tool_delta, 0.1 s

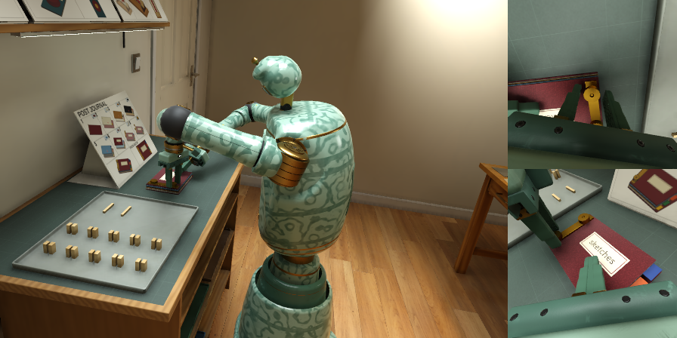R -229 595 1397, -52 56 -65, -78 0 63, 0. L -227 590 1289, 1 100 1, -48 1 -88, 37. Base. Camera 632, 4 37 93, 99 -11 0

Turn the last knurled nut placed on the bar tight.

R493500504500498501501 L499500500499500449500 B500500500
